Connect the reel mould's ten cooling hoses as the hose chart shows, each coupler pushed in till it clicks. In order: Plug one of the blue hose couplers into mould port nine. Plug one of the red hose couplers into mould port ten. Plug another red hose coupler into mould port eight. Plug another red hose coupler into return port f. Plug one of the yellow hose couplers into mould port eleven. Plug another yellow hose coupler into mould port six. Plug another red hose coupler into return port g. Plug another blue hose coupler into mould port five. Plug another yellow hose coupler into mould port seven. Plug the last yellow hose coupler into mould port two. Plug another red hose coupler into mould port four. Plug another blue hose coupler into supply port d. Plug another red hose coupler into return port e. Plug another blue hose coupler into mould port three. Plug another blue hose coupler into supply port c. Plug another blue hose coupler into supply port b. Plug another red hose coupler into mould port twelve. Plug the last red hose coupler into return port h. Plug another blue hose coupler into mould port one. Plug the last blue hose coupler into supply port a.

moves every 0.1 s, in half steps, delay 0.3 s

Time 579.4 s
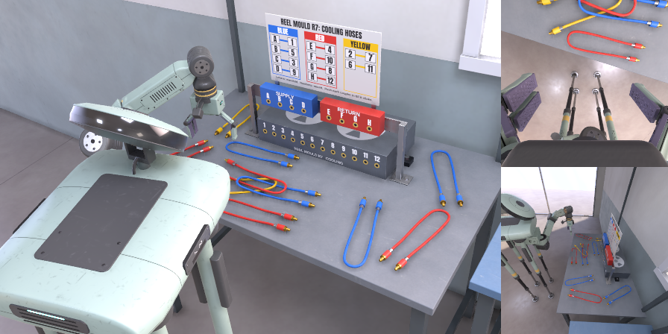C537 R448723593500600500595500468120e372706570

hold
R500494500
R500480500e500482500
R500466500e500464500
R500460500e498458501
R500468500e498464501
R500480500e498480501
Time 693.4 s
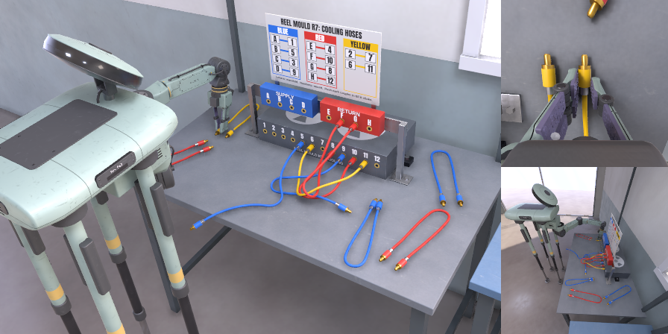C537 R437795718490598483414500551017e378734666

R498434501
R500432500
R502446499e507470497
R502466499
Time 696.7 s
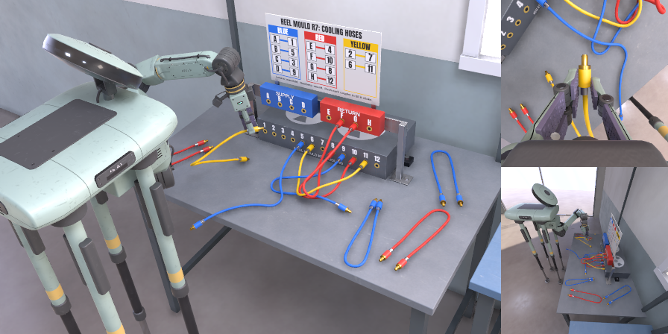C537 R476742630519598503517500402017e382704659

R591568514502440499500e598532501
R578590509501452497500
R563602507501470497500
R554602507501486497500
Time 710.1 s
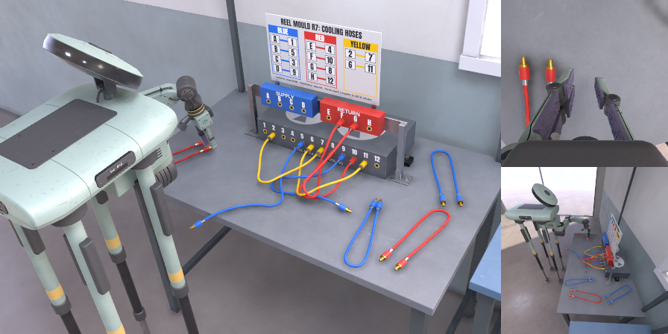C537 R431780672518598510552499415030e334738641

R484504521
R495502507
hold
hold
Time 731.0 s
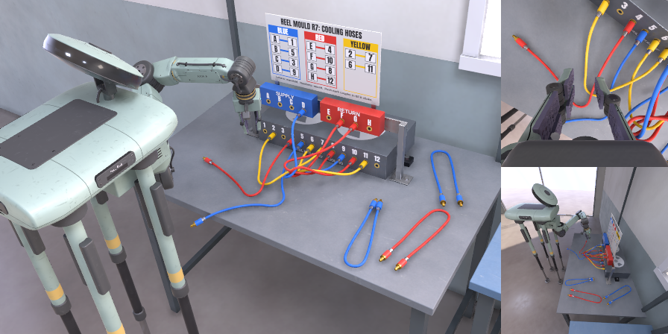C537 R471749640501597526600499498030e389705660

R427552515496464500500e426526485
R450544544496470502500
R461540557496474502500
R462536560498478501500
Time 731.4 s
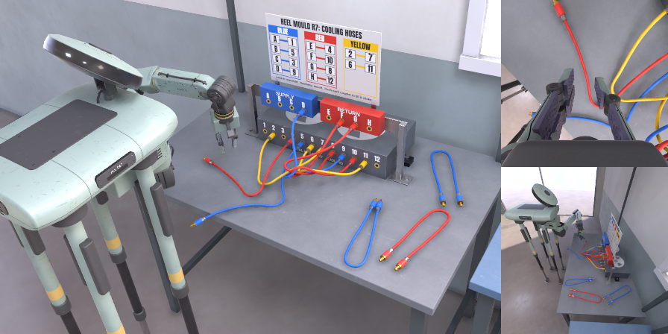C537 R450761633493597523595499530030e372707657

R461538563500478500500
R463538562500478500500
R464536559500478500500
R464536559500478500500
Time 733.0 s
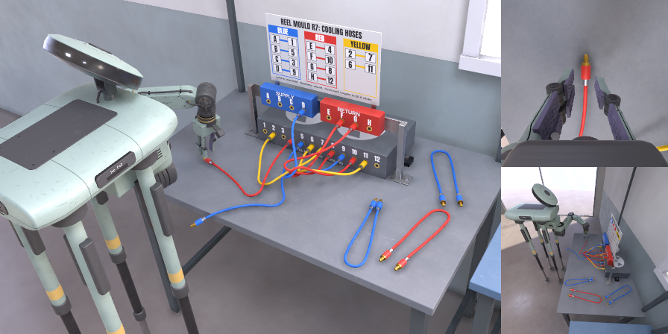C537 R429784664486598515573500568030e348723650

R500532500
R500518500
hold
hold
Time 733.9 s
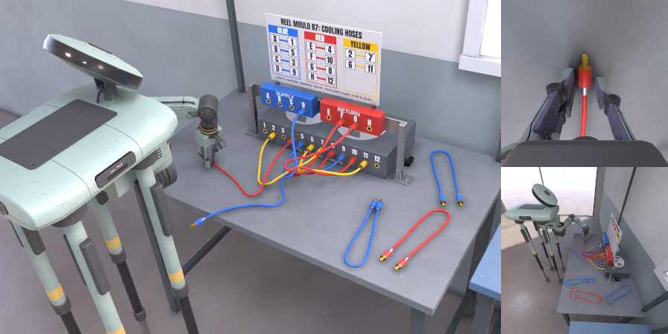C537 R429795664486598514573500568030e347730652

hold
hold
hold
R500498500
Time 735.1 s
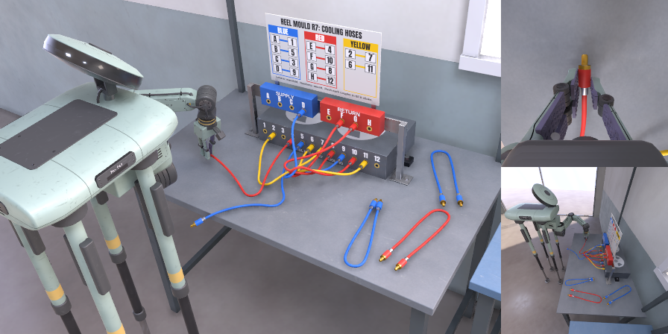C537 R429784664487598515573500568017e347724650

hold
hold
R509482496500508500500
R521460488500516500500
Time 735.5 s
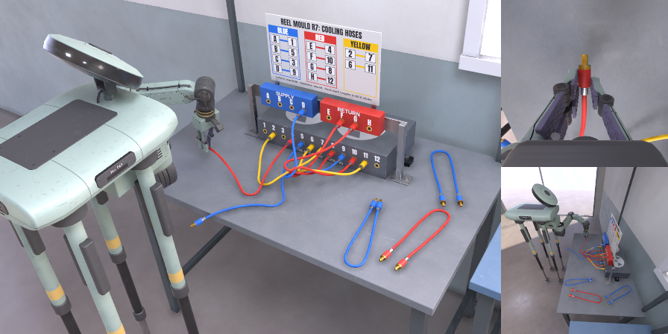C537 R429777664486598515573500568017e347722650

R533436477500526500500e526466508
R543418470500534500500e534460510
R549406468497538499500e542462513
R551406467497540499500e546462513
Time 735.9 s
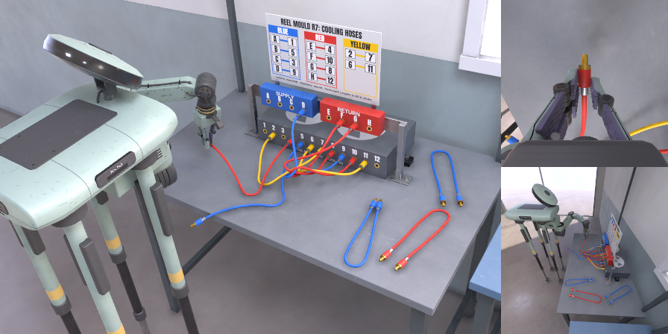C537 R432772662488598516578500562017e349720650

R557404466500544500500e555458513
R562416463500544500500
R578438456498544501500
R593464449498546501500
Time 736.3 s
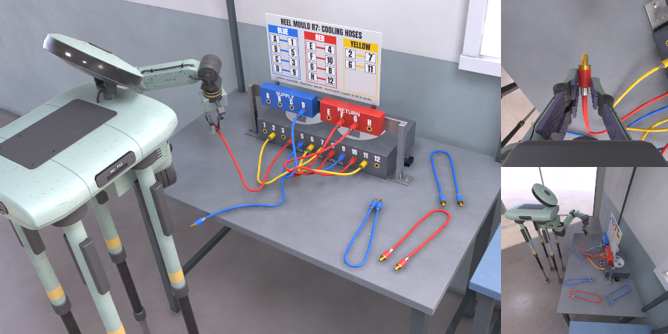C537 R443751655493598518593500537017e358711653

R601486447500544500500
R603496446499542498500e599484517
R604500448499544498500e600488510
R606500453499544498500e603494506
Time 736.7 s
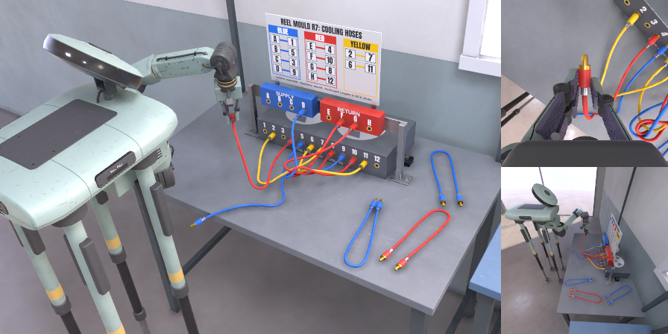C537 R461740644498598520600501503017e375704657

R611502467499544498500
R613502481499544498500
R615502498499540498500
R617502508499536498500e591514490
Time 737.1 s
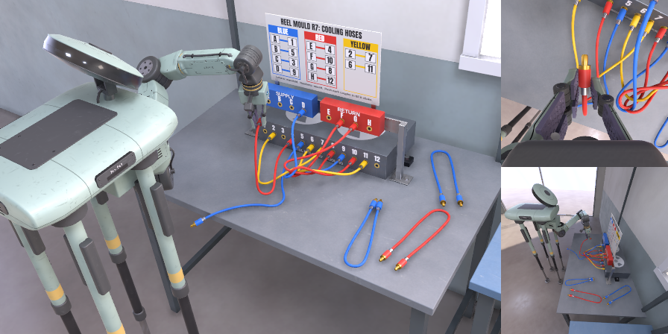C537 R483739634504598519596501471017e398701659

R617504513499526498500e589510482
R615508513501516497500e586508476
R600524519
R580540524501502497500
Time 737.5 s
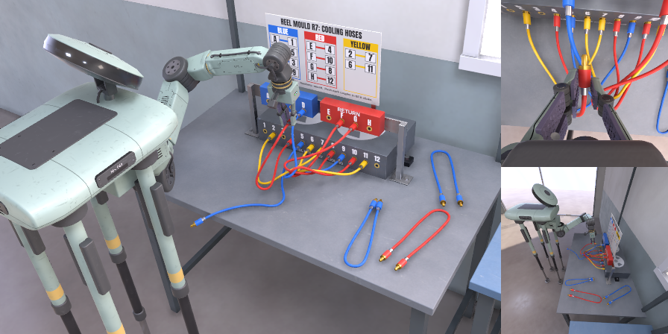C537 R508740633509598516584501445017e420703658

R553546528
R526540525
R509526518
hold
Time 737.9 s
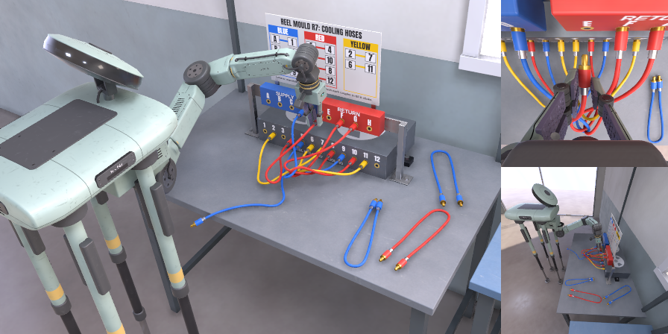C537 R528745636510598515580501441017e437707653

hold
hold
hold
hold
hold
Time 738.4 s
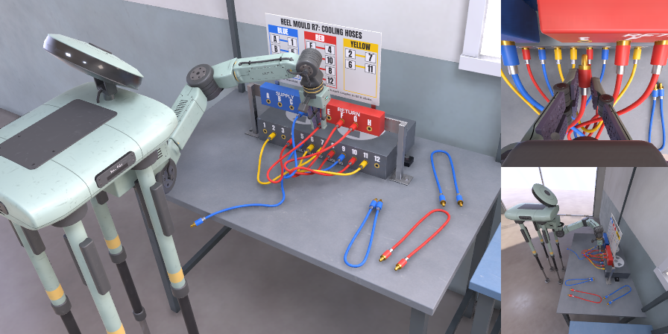C537 R530750639511598516581500441017e439710654

R507500510
R513500518498498501500
R514502520
R512502516499498498500
R513500518503500496500
R515498522e505494496
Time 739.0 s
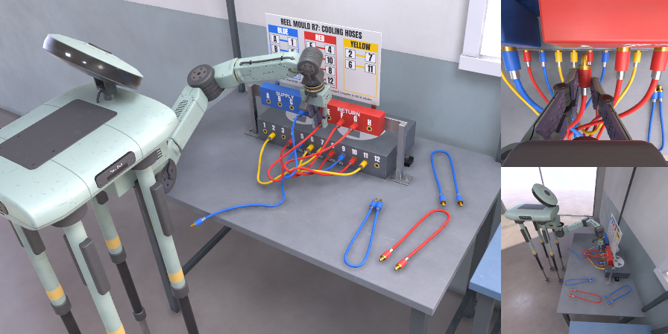C537 R531749641511598515581500441017e440711653

R517498527505498496500
R519498526506498495500
R517498527
hold
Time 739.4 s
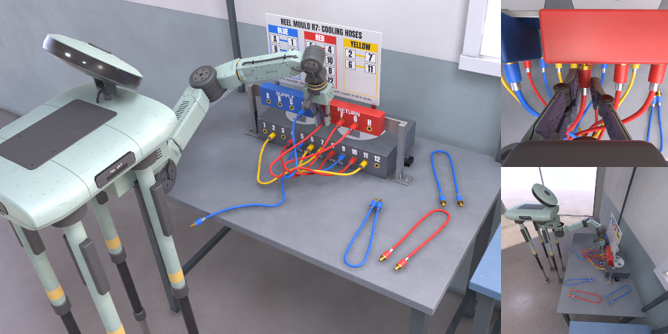C537 R534750644511598515581500441017e441711653

hold
R507500510503500496500
R501500502501500497513
R500500500
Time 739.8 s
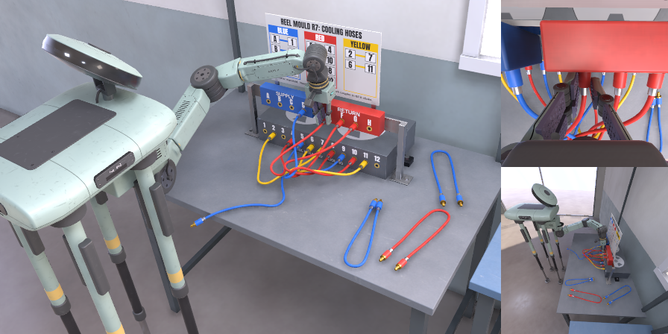C537 R535750645510598515581500442017e442711652

hold
hold
R500496500500500500500
R500480500
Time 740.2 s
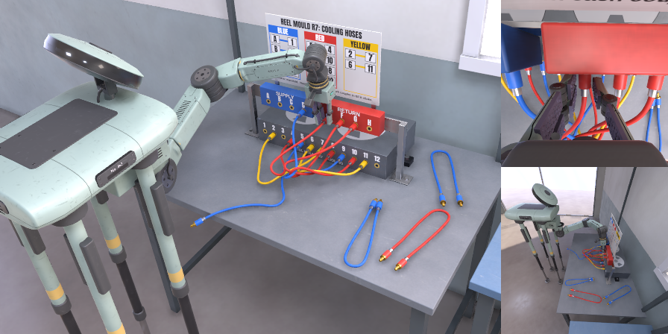C537 R535750645511598515581500442027e442711652

R502462490
R513460458500498500500
R524468424500496500500e536474465
R533482402502496499500e546478458
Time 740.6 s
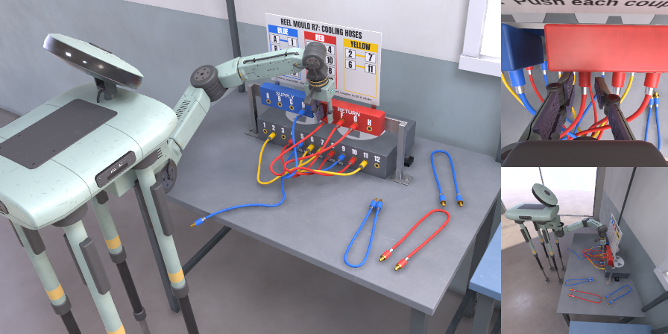C537 R535747645511598515581500442030e442710652

R535494397502496499500e550486456
R535502392500496500500e554492452
R535506392500494500500e555496449
R536512390e555500444
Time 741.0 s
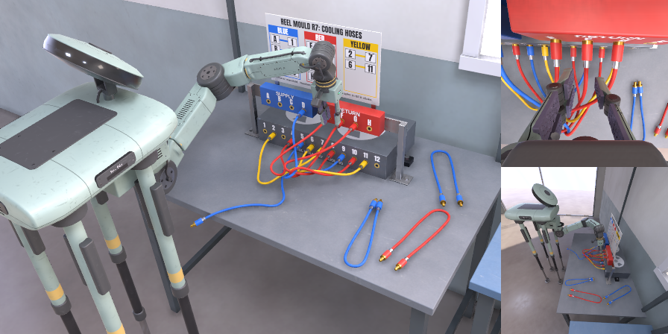C537 R540741628511598516583500444030e449706645

R535516392502496499500e554502441
R533520398501494497500e552508442
R531528403e547512446
R526544421500496500500e541520456
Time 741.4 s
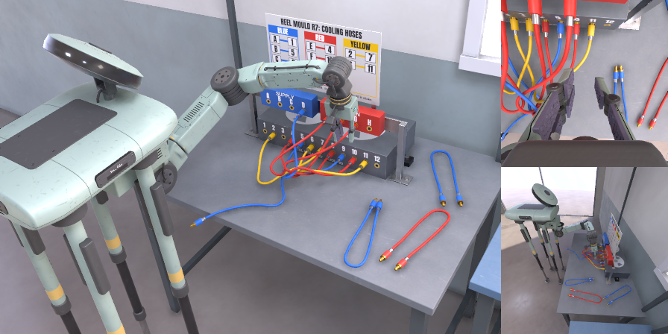C537 R547743604510598517585500447030e461705634

R521560441500496500500e531528472
R514568460e521530488
R510570466499498498500e516530492
R510568471e516530492
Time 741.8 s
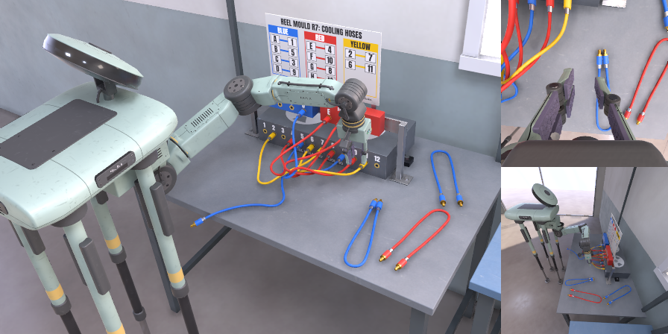C537 R553750585510598518587501450030e471707622

R508570470500498500500e518536491
R508570472e517532490
R509568473500498500500
R508558476
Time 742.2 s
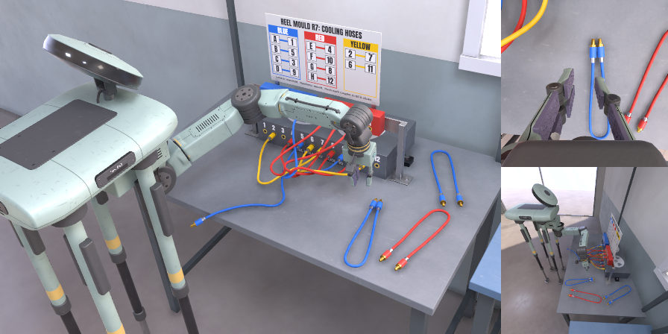C537 R556766578510598518587500451030e475714619

R507544481499498498500
R503526488
hold
hold
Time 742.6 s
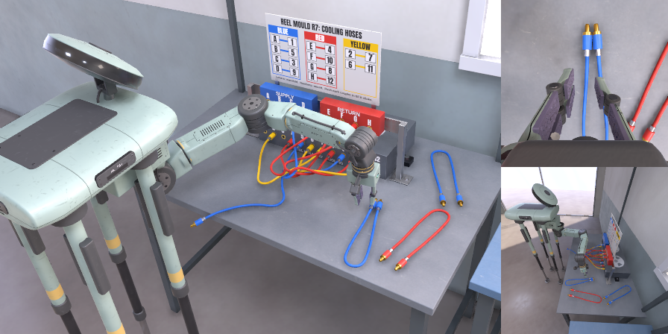C537 R557779572510598519588500453030e479721616

hold
R495514503500500500497
R490530503
R492542502498500501500e500516509
R497544499e502516504
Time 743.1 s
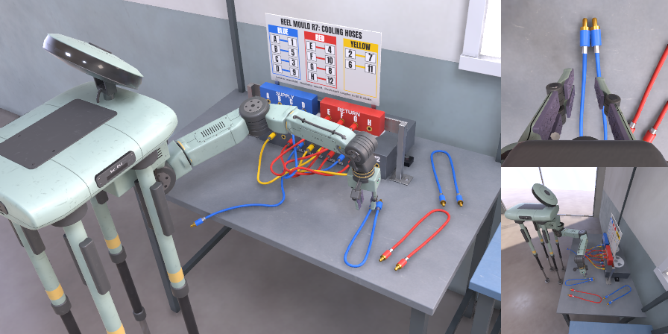C537 R558782571510598518588500453030e480723615

R499542498e504518500
R498538501e504520503
R495522504e499510507
R492508511
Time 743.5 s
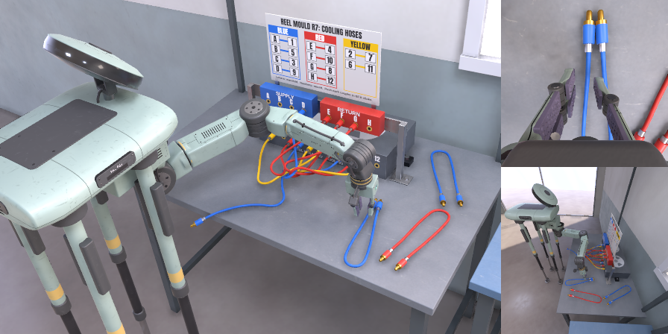C537 R556789572510598518588500453027e480726617

R485500519
R477500526
R474500533
R475498532501500502503
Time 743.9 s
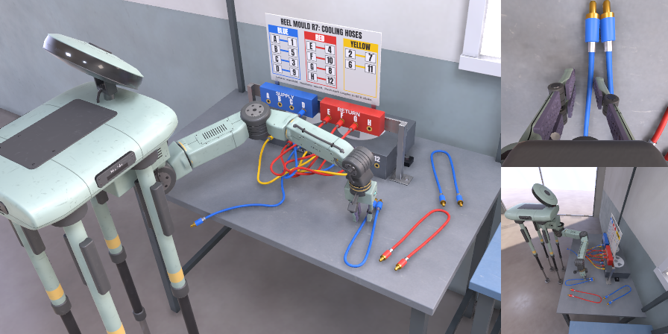C537 R555795572510598518588500453027e480729619

R493496517
R509496500
R511498495
Re502494495
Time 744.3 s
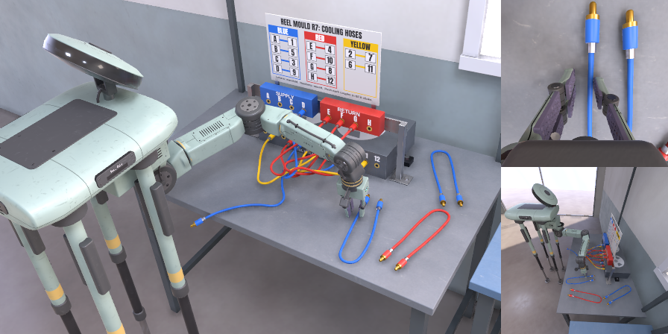C537 R550795579510598518588500453027e475728626

hold
hold
hold
hold
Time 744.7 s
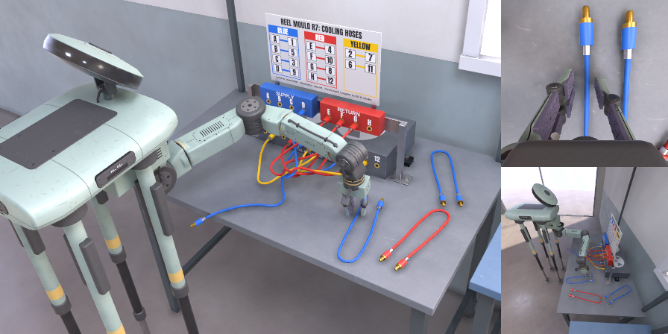C537 R552794579509598518588500453030e476728625

R507500510500498500500
R512500521
R516500528501498497500
R517500530501496497500
R517500530
